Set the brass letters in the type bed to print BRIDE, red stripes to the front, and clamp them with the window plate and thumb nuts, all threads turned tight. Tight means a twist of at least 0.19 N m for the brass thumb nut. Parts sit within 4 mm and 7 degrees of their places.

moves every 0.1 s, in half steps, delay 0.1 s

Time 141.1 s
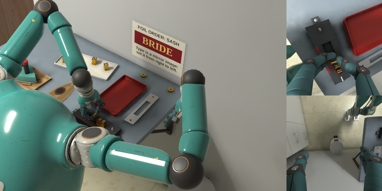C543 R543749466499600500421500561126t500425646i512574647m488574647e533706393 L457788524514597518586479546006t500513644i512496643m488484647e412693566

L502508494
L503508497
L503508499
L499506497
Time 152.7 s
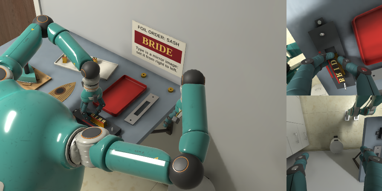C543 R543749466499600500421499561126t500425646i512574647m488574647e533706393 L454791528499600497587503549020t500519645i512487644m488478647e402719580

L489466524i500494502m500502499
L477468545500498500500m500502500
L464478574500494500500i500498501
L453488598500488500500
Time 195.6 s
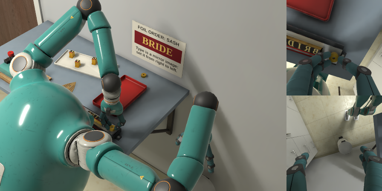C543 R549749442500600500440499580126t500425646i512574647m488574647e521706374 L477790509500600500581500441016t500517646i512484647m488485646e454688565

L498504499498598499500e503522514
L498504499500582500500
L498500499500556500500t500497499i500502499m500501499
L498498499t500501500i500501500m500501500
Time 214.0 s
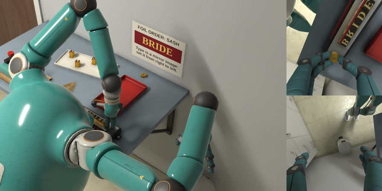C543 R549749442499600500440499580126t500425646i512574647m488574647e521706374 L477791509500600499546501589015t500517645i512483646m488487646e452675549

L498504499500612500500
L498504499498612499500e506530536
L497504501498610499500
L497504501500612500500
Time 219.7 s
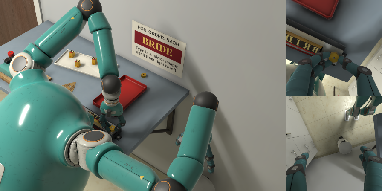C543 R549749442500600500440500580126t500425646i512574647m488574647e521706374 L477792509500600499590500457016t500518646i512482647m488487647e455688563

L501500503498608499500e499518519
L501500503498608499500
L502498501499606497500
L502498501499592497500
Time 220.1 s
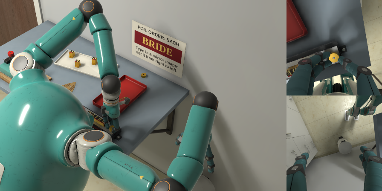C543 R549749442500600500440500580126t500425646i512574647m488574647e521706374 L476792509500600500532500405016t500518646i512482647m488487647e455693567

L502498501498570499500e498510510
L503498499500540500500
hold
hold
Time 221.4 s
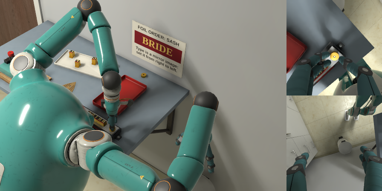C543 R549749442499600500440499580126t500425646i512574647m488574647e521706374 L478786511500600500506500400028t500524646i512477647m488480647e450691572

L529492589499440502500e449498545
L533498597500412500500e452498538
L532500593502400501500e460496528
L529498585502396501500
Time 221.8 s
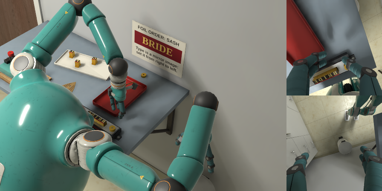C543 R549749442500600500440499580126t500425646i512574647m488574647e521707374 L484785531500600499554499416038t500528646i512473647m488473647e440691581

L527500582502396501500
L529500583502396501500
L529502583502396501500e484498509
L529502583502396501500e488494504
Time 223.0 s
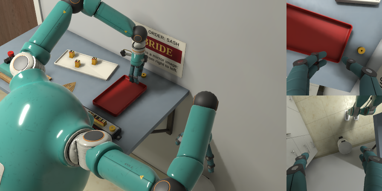C543 R549749442499600500440499580126t500425646i512574647m488574647e521706374 L503786588499600499509501600038t500528646i512473647m488473647e436696586

L530518586503424499500
L525540571502450501500
L518542545500474500500
L507544522500490500500
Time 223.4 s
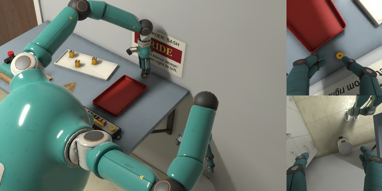C543 R549749442500600500440500580126t500425646i512574647m488574647e521706374 L509791603500600499468501595038t500528646i512473647m488473647e443706586

L502528507
hold
hold
hold
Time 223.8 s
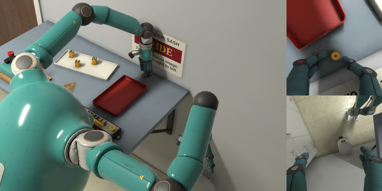C543 R549749442500600500440500580126t500425646i512574647m488574647e521706374 L509796605500600499466501594038t500528646i512473647m488473647e443708587

hold
L497502503
L495504507503500499500
L495508507
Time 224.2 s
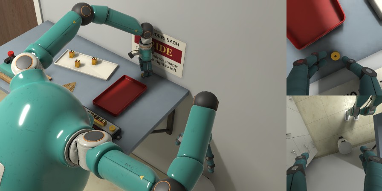C543 R549749442499600500440499580126t500425646i512574647m488574647e521706374 L508796605500600500466500594038t500528646i512473647m488473647e443708587

L497508503e493510508
L499510502e494518511
L499510502
L500510500
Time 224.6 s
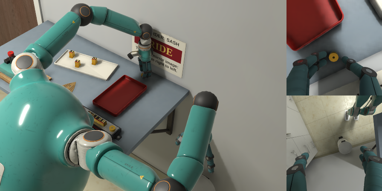C543 R549749442499600500440500580126t500425646i512574647m488574647e521706374 L508798606500600500466500594038t500528646i512473647m488473647e442710588

L501508498
L501510498
L500510500
L500510500t500495500i500505500m500505500
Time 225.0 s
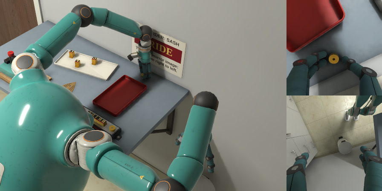C543 R549749442500600500440499580126t500425646i512574647m488574647e521706374 L508800606500600500466500594038t500528646i512473647m488473647e442711588

L500500500i500506500
Lt500494500m500506500
Lt500494500i500506500m500506500
Lt500494500i500506500m500506500
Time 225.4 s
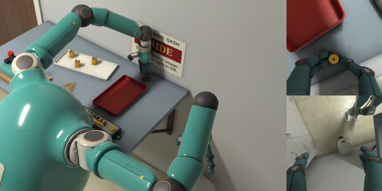C543 R549749442499600500440500580126t500425646i512574647m488574647e521706374 L508800606500600501466500594027t500523646i512478647m488479647e442711588

Lt500494500i500506500m500506500
Lt500494500i500506500m500506500
Lt500499500i500506500m500501500
Lt500496499i500503499m500503499
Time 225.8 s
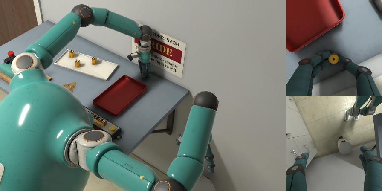C543 R549749442500600500440499580126t500425646i512574647m488574647e521706374 L508800606500600501466499594019t500519647i512484648m488483648e442711588

Lt500492496i500505497m500506497
Lt500487495i500507497m500509497
Lt500487495i500508497m500509497
Lm500509497
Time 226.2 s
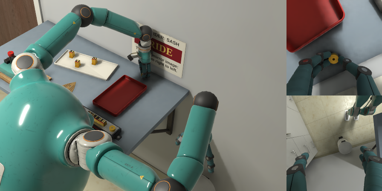C543 R549749442500600500440500580126t500425646i512574647m488574647e521706374 L508800606500600501467500594017t500517646i512484647m488483647e442711588

Lt500489496
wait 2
L500496500
L500488500
L500480500
L500474500
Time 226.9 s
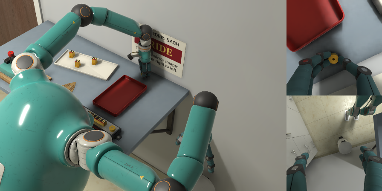C543 R549749442500600500440499580126t500425646i512574647m488574647e521706374 L508797606500600501466500594017t500517646i512484647m488483647e442710588

L500480500
hold
L499498502
hold
hold
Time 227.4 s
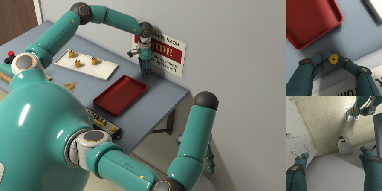C543 R549749442500600500440500580126t500425646i512574647m488574647e521706374 L508795606500600500466500594017t500517646i512484647m488483647e441708588

hold
L500488500
L500474500
L499456497
L495450492
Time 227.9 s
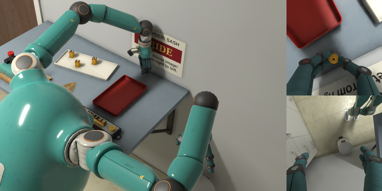C543 R549749442499600500440500580126t500425646i512574647m488574647e521706374 L508791606500600501466500594017t500517646i512484647m488483647e440706588

L489460483
L484478479
L488492487
hold
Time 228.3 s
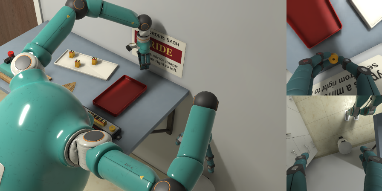C543 R549749442499600500440499580126t500425646i512574647m488574647e521706374 L505784603501600501466500594017t500517646i512484647m488483647e436700588

hold
L500500500
B499500500
B492503500
B479509500
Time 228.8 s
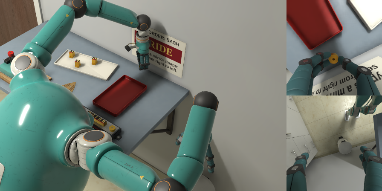C543 R549749442499600500440499580126t500425646i512574647m488574647e520706374 L505784602500600500466500594017t500517646i512484647m488483647e435700588

B465515500
B455519499
B450521499
B450521499
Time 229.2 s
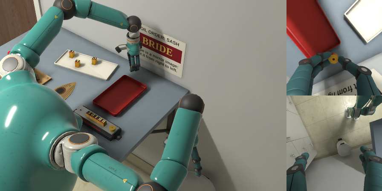C543 R529749436500600500440499580126t500425646i512574647m488574647e501706369 L485783597500600500467500594017t500517646i512484647m488483647e417700583

B456519500
B467514500
B481508500
hold
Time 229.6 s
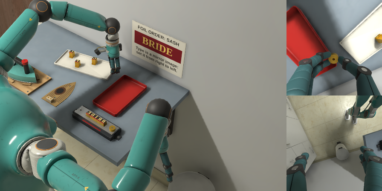C543 R513748432500600500440500580126t500425646i512574647m488574647e485706365 L469783593501600501467500594017t500517646i512484647m488483647e400700579

hold
hold
hold
hold
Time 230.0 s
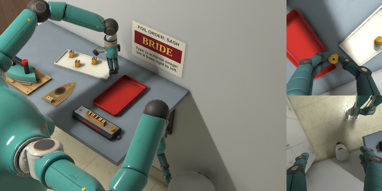C543 R514749432499600500440499580126t500425646i512574647m488574647e485706365 L470784593500600500467500594017t500517646i512484647m488483647e401701579

hold
hold
L492500482500498500500
L478500460500496500500
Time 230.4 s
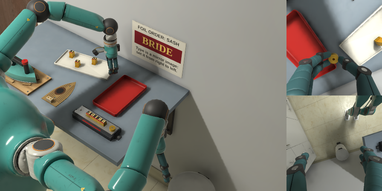C543 R514749432499600500440499580126t500425646i512574647m488574647e485706365 L470784592500600500466500594017t500517646i512484647m488483647e400700579

L464498436500488500500
L454500417500478500500
L448500404499470502500e466470500
L446500397499464502500
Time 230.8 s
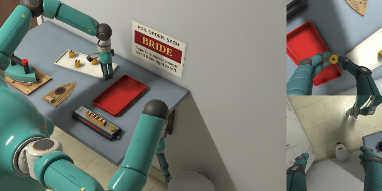C543 R513749432499600500440499580126t500425646i512574647m488574647e485706365 L461784577501600501455500590017t500517646i512484647m488483647e393692579

L445500399499462502500
L445498399499462502500
L444502397499464502500
L446502397499466502500e512442449
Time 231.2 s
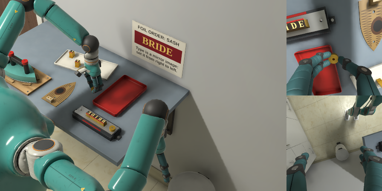C543 R513749432500600500440499580126t500425646i512574647m488574647e485707365 L448784552500600501431500572017t500517646i512484647m488483647e391684574

L451506407499474502500e531412403
L459508425500482500500e540412378
L474514454500490500500e534448408
L487516478e524482451
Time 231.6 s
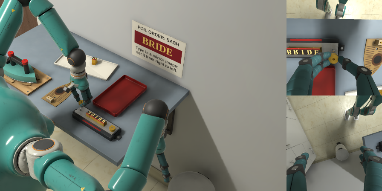C543 R514749432499600500440499580126t500425646i512574647m488574647e485706365 L440786535500600501421500561017t500517646i512484647m488483647e398668552

L494514493e515498482
hold
hold
hold
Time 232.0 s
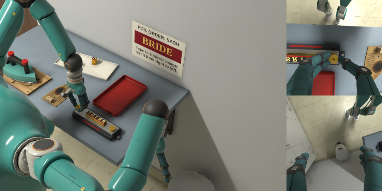C543 R513749432500600500440500580126t500425646i512574647m488574647e485706365 L439787534500600500421500561017t500517646i512484647m488483647e400667550

hold
hold
L503502503
L504502506
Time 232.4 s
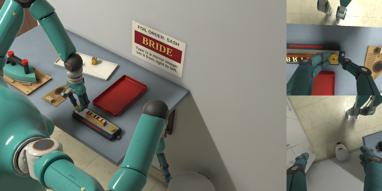C543 R513749432500600500440500580126t500425646i512574647m488574647e485706365 L439788534500600500421500561017t500517646i512484647m488483647e400668550

L504504508
L505504508
L505504508
L504504506
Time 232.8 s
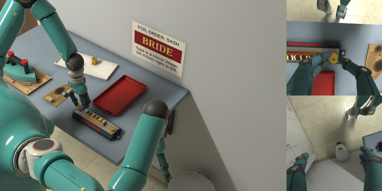C543 R513749432500600500440500580126t500425646i512574647m488574647e485706365 L440788536500600500421500561017t500517646i512484647m488483647e401669551

L503504503
L502506501
L500506500
L500506500
